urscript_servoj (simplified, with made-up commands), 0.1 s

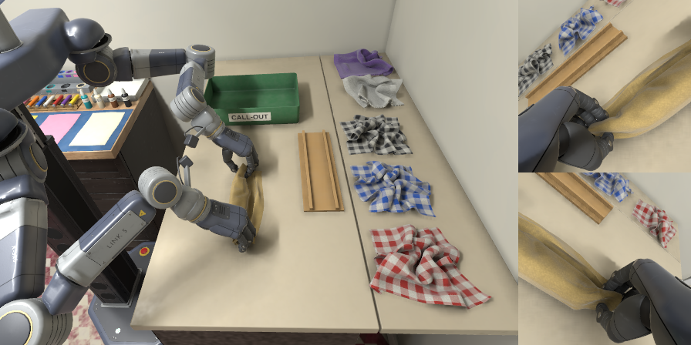R joints 62 64 -81 113 47 -78 42, 484 -206 16, -1 5 -100, 100 7 -1, 1, tips 17 46 118, 21 62 124, 4 63 123, -12 64 122, -28 66 110. L joints 22 77 -88 104 43 -84 78, 483 6 17, -1 -5 -100, -100 8 0, 2, tips 17 -45 119, 21 -63 124, 4 -61 123, -13 -64 122, -28 -66 109. Torso joints 566. Base. Camera 602 -637 641, -7 71 -70, 100 4 -7
right: servoj([1.0832, 1.1125, -1.4124, 1.9803, 0.8119, -1.3652, 0.7244])
right: rq_move(252)
right: set_thumb([0.017, 0.046, 0.118])
right: set_index([0.021, 0.062, 0.124])
right: set_middle([0.004, 0.063, 0.123])
right: set_ring([-0.012, 0.064, 0.122])
right: set_little([-0.028, 0.066, 0.110])
left: servoj([0.3837, 1.3507, -1.5379, 1.8134, 0.7468, -1.4635, 1.3639])
left: rq_move(250)
left: set_thumb([0.017, -0.045, 0.119])
left: set_index([0.021, -0.063, 0.124])
left: set_middle([0.004, -0.061, 0.123])
left: set_ring([-0.013, -0.064, 0.122])
left: set_little([-0.028, -0.066, 0.109])
set_torso([0.566])
set_base([0.000, 0.000, 0.0000])

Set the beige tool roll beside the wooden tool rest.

right: servoj([1.0823, 1.1130, -1.4118, 1.9801, 0.8120, -1.3658, 0.7246])
right: rq_move(248)
right: set_thumb([0.016, 0.039, 0.122])
right: set_index([0.021, 0.058, 0.124])
right: set_middle([0.004, 0.061, 0.124])
right: set_ring([-0.012, 0.060, 0.121])
right: set_little([-0.028, 0.062, 0.110])
left: servoj([0.3781, 1.3493, -1.5338, 1.8050, 0.7546, -1.4698, 1.3664])
left: set_thumb([0.016, -0.040, 0.122])
left: set_index([0.020, -0.058, 0.124])
left: set_middle([0.004, -0.061, 0.124])
left: set_ring([-0.013, -0.059, 0.122])
left: set_little([-0.028, -0.061, 0.109])
